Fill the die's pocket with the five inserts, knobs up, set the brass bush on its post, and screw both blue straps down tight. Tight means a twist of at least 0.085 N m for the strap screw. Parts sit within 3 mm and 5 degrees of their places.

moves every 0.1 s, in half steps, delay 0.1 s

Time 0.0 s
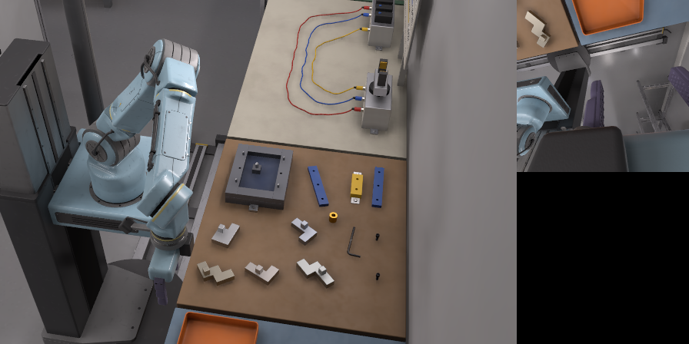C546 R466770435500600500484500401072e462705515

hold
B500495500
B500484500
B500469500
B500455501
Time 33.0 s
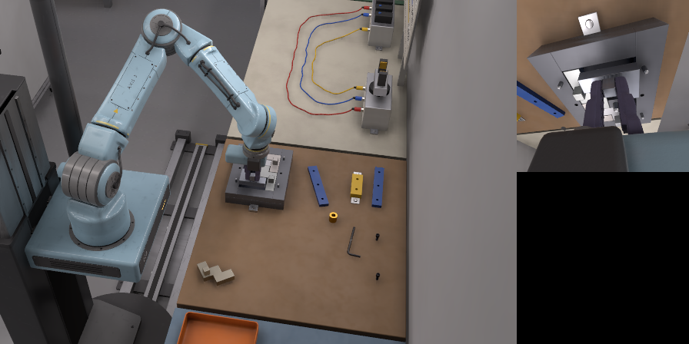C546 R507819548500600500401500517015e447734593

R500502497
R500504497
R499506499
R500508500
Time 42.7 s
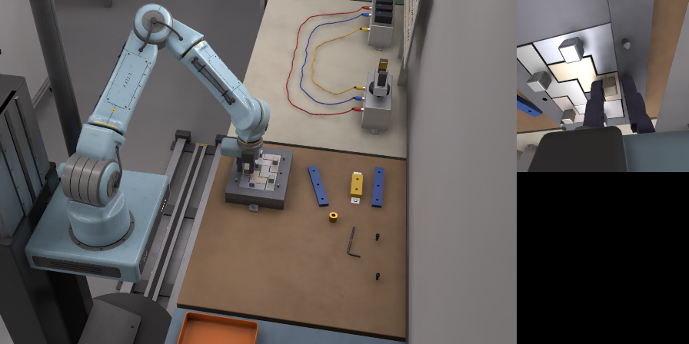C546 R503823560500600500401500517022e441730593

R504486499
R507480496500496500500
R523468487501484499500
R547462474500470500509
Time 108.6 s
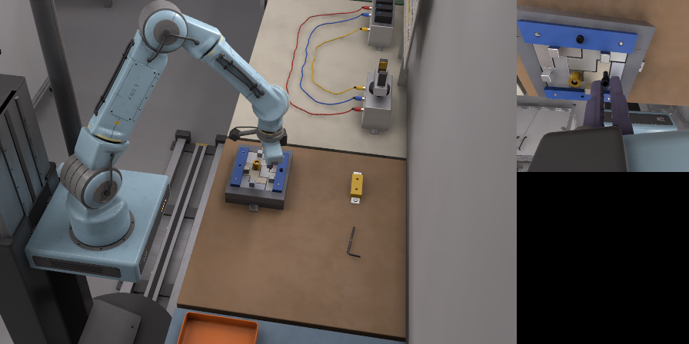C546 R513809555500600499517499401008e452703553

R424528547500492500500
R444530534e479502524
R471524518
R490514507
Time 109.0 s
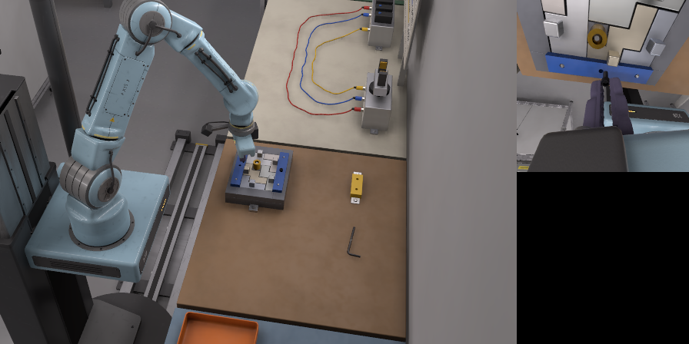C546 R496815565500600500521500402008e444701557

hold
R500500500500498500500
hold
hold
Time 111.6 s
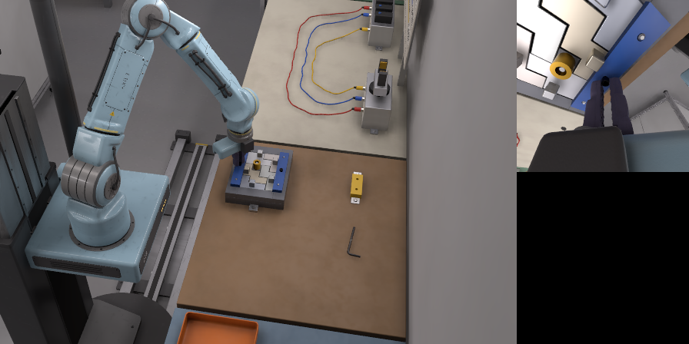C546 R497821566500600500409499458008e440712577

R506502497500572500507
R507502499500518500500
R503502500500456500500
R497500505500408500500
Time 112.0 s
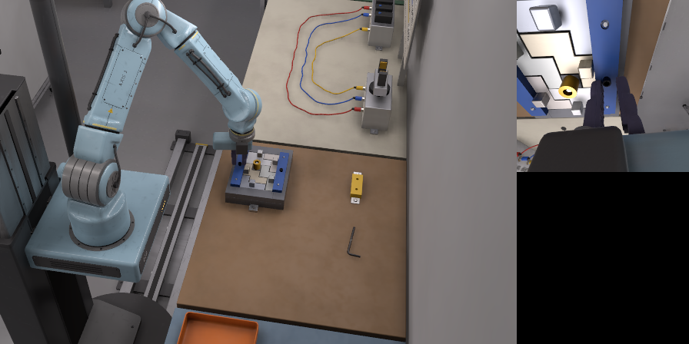C546 R498821566500600500400500493015e439715580

R494498505500386500500
R493498504500382500500
R493500501500384500500
R492500500500384500500e518476454
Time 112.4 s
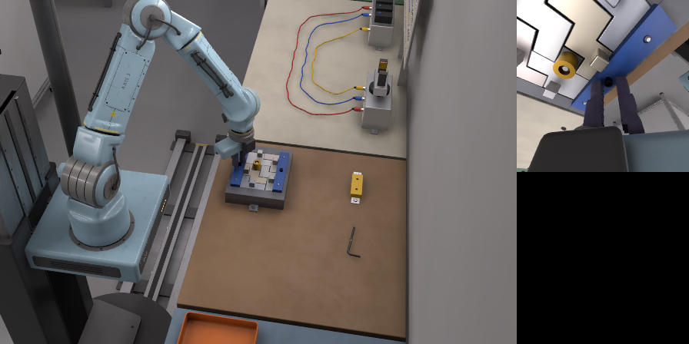C546 R497821567500600499430499428015e442709571

R493500498500382500500
R493500498500392500485
R496500496500434500500
R497500494500484500500
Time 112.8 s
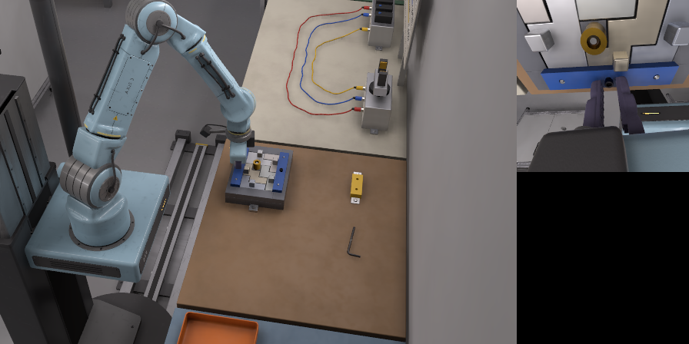C546 R495821567500600500509500400014e447704561

R501500501500546500500
R503500503501596501500e481516541
R504500502500616500500
R504500502500620500500
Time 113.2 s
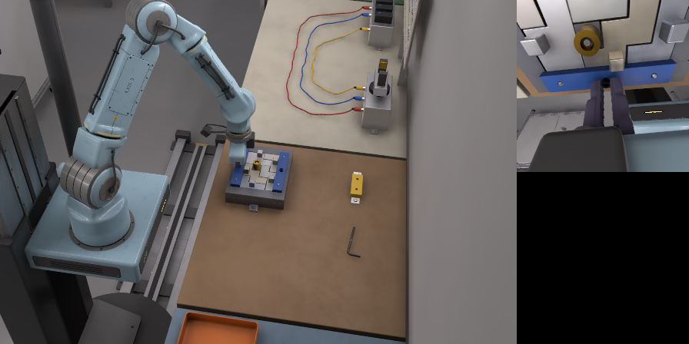C546 R495821566500600500483500401009e445705564

R506500500500620500500
R506500500500620500500
R504500499500618500500e480536556
R504500499500610500514
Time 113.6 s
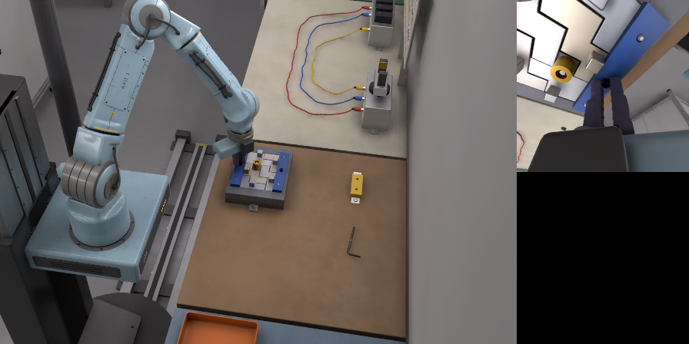C546 R497821566500600499407500463009e439713578

R504500499500568500506
R506500500500516500500
R501500501500452500500
R498500504500404500500
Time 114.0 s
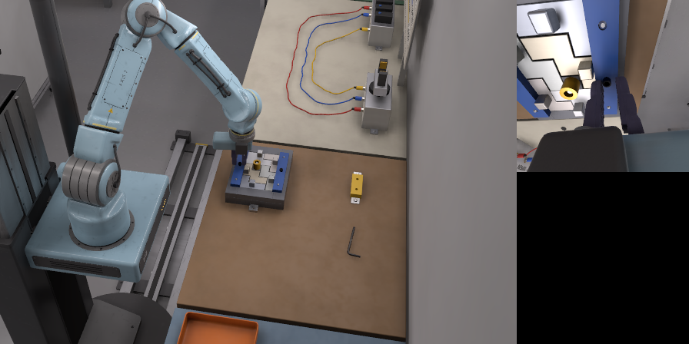C546 R498821566500600499400500501015e438716582

R496500504501384499500e520466450
R493500504501380501500
R491500502500382500500
R493498501500382500500
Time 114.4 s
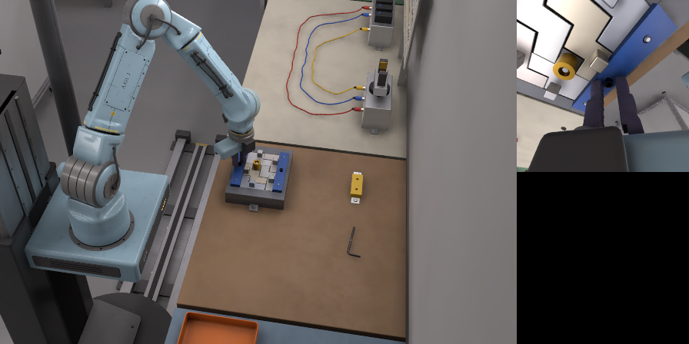C546 R497822567500600500429500430015e442709572

R492498500500382500500
R492500497500390500485
R495500494500432500500
R500500494500484500500
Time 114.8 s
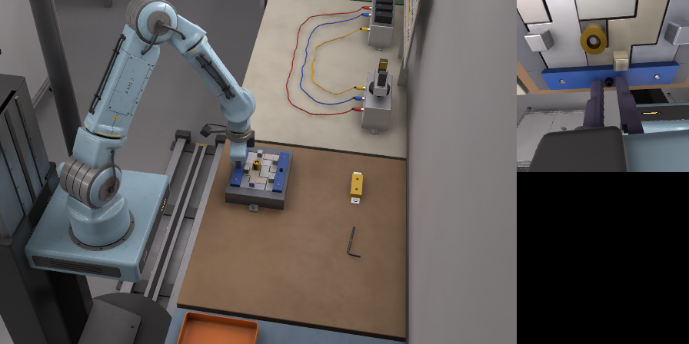C546 R495822566500600500515500401011e448704560

R503500500500546500500e489508523
R505500503500596500500
R505500503500616500500
R505500503500618500500
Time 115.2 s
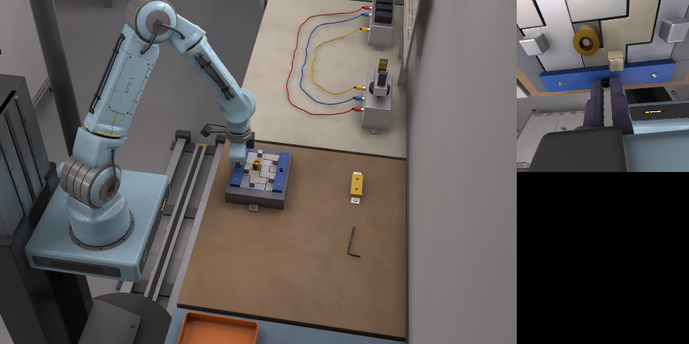C546 R495822566500600500483500401008e445705564

R506500500500618500500
R507500499500618500500e477532555
R506500497500620500500
R506500497500610500514
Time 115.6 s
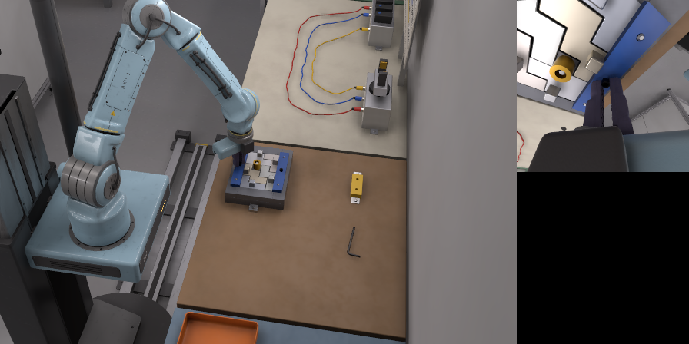C546 R497822566500600500407499462008e440713578

R506500497500568500507
R506502500500516500500
R501502501500454500500
R497500505500404500500
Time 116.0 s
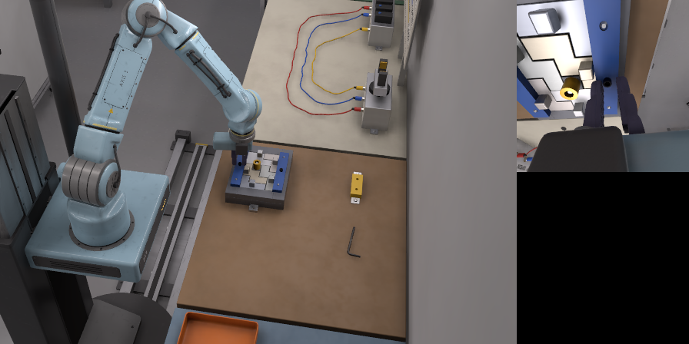C546 R498822566500600500400500501016e439716582

R494498503500384500500e515466451
R493498504500380500500
R491500502500380500500
R493500501500382500500
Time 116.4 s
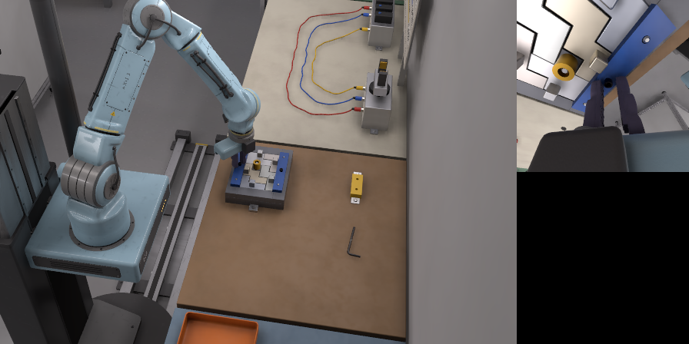C546 R497822567500600500429499429016e442709572

R492500500500382500500
R492498497500390500485e515482460
R495498494500432500500
R500500494500478500500
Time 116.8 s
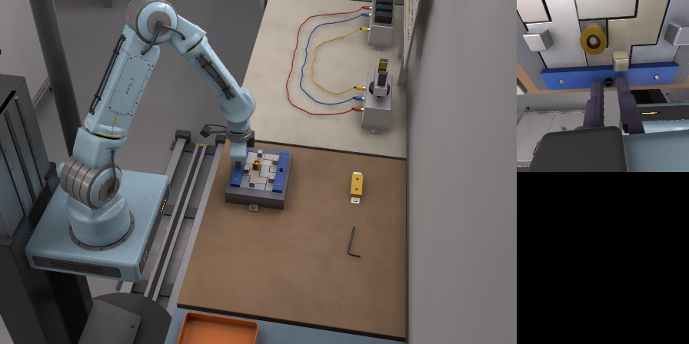C546 R495821566500600500515500401011e447704560

hold
hold
R503500503500550500500
R505500503500600500500
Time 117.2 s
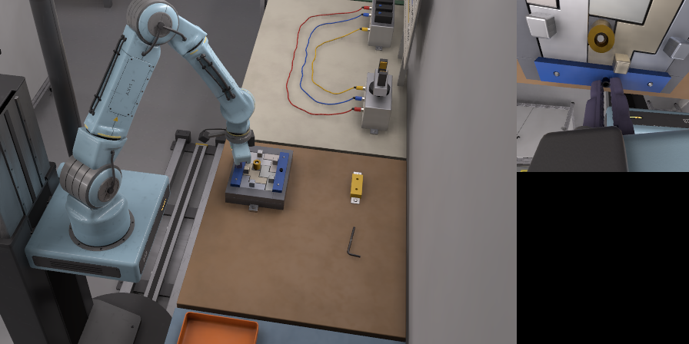C546 R495821566500600500515500401009e447704561

R505500503500620500500
R507500502500620500500e477524553
R506502500500620500500
R507502499500618500500
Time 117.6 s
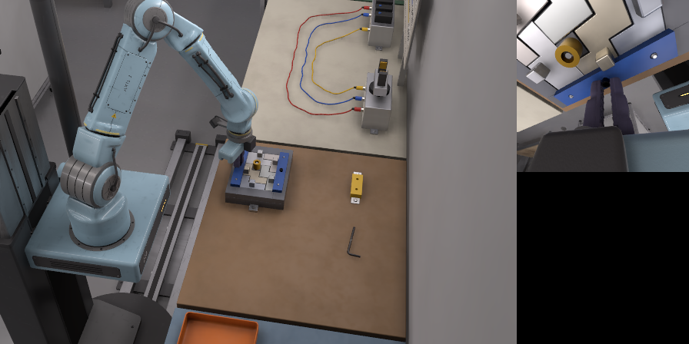C546 R496821566500600500441499419009e443708569

R506502497500618500500
R506502497500612500515e479538554
R506502497500568500506
R506500500500516500500
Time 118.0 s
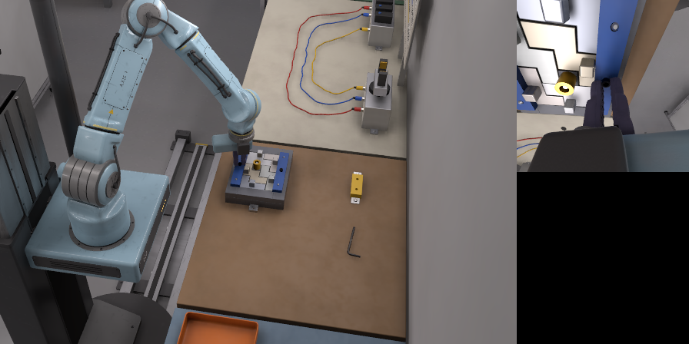C546 R497822566499600500400499499016e438716582

R501500501501452499500
R497500505501404499500
R496500504500384500500
R493498504499382499500
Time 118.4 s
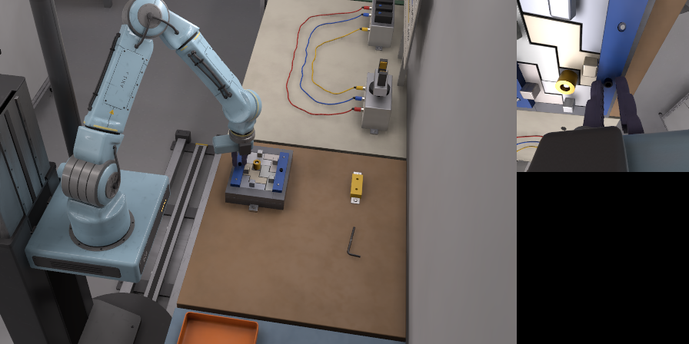C546 R497822566500600500405500467015e440713577

R491498502499382499500e515472454
R490500501500382500500e518476457
R493502498500382500500e521480454
R493500495500388500485
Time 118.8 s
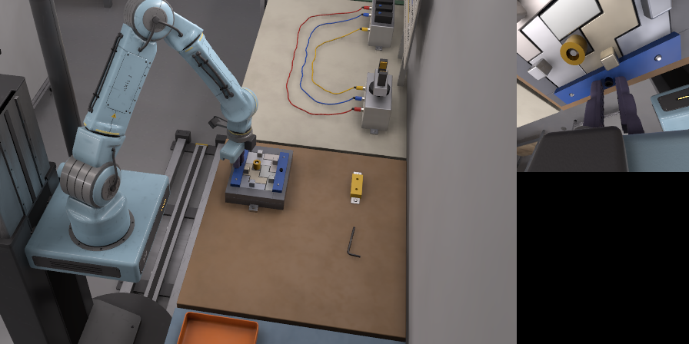C546 R496822567500600500466500406015e445707567

R495498494500430500500
R499498496500484500500
R503498500500548500500
R504500502500596500500
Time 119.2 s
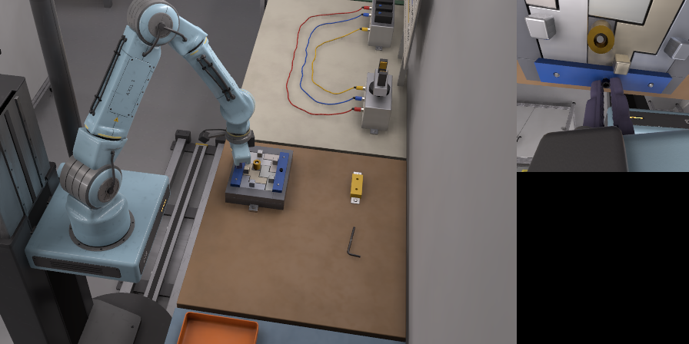C546 R495822566500600500517500402009e447704560

R505500503500616500500
R505500503500620500500e476524557
R506500500500620500500
R507500499500620500500
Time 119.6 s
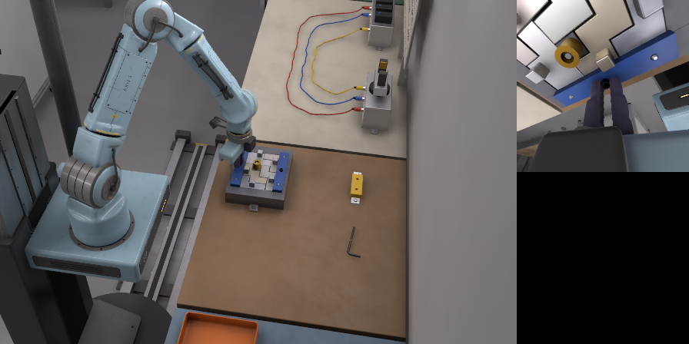C546 R496822566500600500442500418008e443708569

R506500497501618501500
R506500497500610500514e480538553
R506500497500568500506
R506500500500516500500
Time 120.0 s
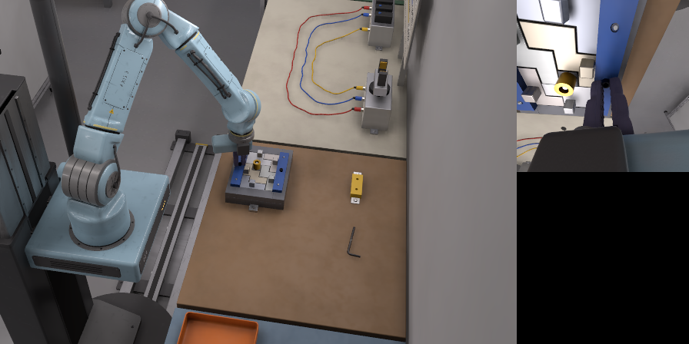C546 R497822566500600500400500499012e438716582

R503500500500454500500
R497500505500404500500
R494500505500384500500
R493500504500382500500
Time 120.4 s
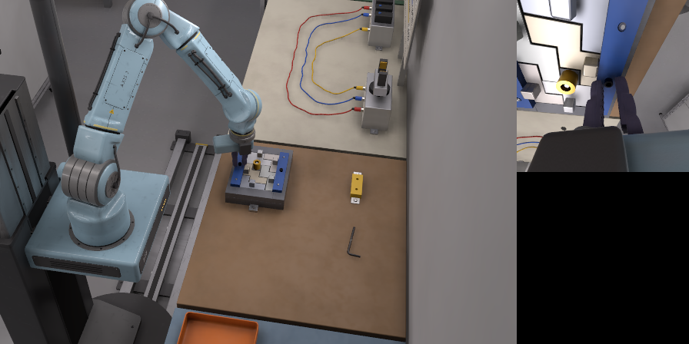C546 R497822566500600500405500467015e441713577

R491498502500382500500e515474451
R492498500500380500500e517476453
R492500500500380500500
R492500497500390500485
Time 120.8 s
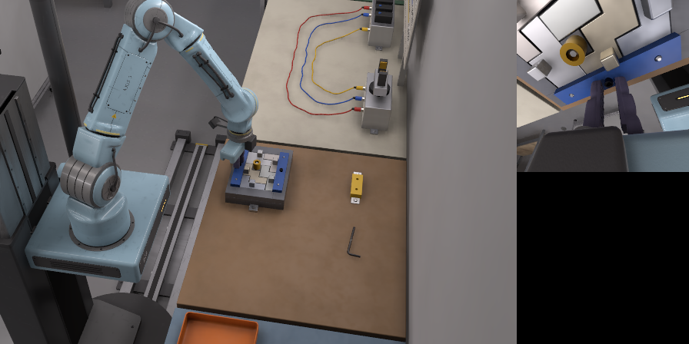C546 R496822567500600500477500403015e446705564

R495500494500432500500
R500500494500484500500
R503500500500546500500
R504500502500596500500e479516543
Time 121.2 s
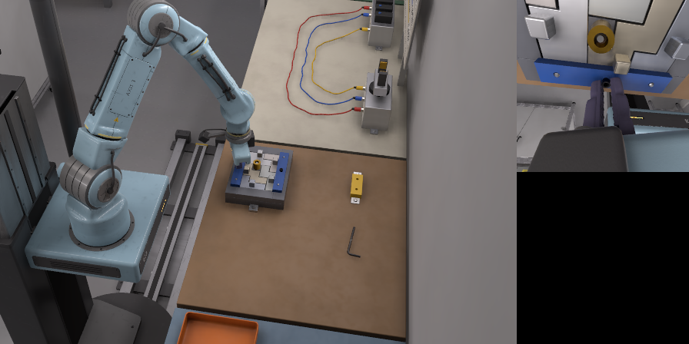C546 R495822566500600500517500401009e448704560

R505500503500616500500
R507500502500620500500
R506500500500618500500
R507500499500618500500
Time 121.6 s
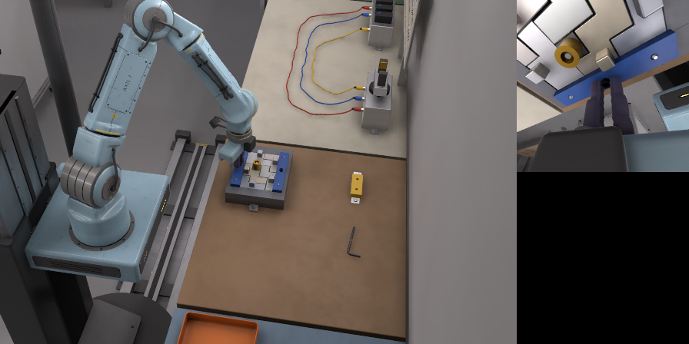C546 R496822566500600500442500419009e443708569

R506500497500618500500e478536557
R504500496500612500514
R506500497500568500506
R504500499500516500500
